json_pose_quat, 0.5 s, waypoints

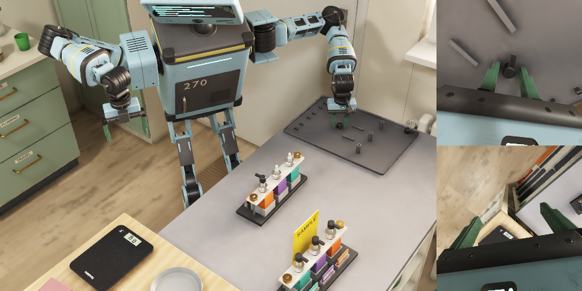R 403 -362 324, 0 0 -100, 0 100 0, 110. L 262 513 18, 0 0 -100, -36 -93 0, 36. Base. Camera 1808 -424 1362, -75 20 -63, 30 95 -6
{"right": {"position": [0.403, -0.362, 0.324], "rotation": [0.001, 0.000, 1.000, 0.000], "gripper": 0.110}, "left": {"position": [0.262, 0.513, 0.018], "rotation": [0.001, -0.983, 0.183, 0.001], "gripper": 0.036}, "base": [0.000, 0.000, 0.000]}

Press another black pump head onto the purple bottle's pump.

{"left": {"position": [0.262, 0.513, 0.020], "gripper": 0.000}}
